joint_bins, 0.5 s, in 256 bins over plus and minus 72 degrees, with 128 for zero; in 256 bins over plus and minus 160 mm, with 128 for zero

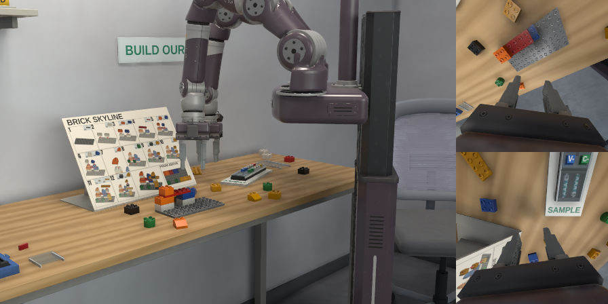R joints 3 39 42 90 1 9 -90, 400 -206 875, 0 0 -100, -100 7 0, 46. L joints -19 44 18 111 -38 15 159, 372 122 921, -3 18 -98, -98 -21 -1, 47. Torso joints 823. Base. Camera -12 1624 1261, 18 -96 -19, -98 -18 -1

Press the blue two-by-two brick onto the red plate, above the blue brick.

153 144 118 99 134 150 78 126 120 129 131 130 118 124 146 127 130 128 128 128
